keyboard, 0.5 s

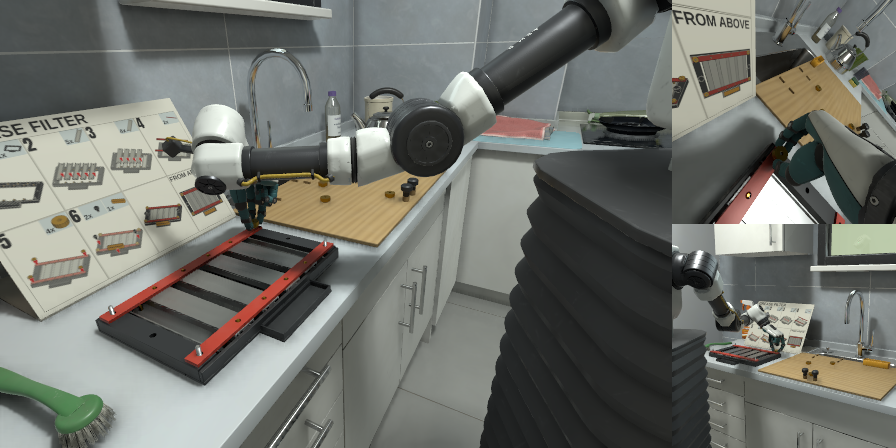R -177 313 691, 0 100 0, 21 0 98, 16, tips 14 31 124, 24 62 125, 6 62 125, -10 42 56, -22 41 51. Base. Camera 359, -1 43 91, 100 2 0

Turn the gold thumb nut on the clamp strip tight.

> q1 x14 thumb -1 -13 5 index 1 6 2 middle 0 6 3 ring -1 2 0
